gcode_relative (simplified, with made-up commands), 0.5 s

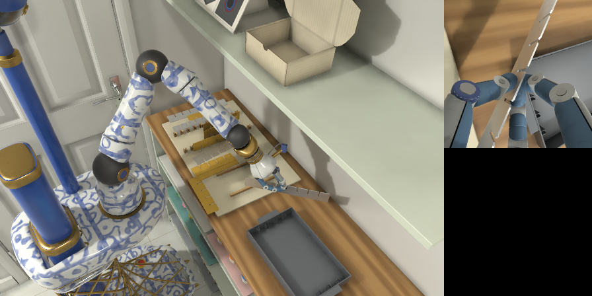R 504 -309 125, 37 -48 -79, -77 -64 3, 0, tips 0 -9 146, 5 4 147, -6 3 146. Base. Camera -113 -831 1126, 41 56 -72, 80 -60 -1

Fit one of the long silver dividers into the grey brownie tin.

G91 G1 X-22.8 Y-107.7 Z0.1 A0.8 B-1.0 C-29.9 S9.1
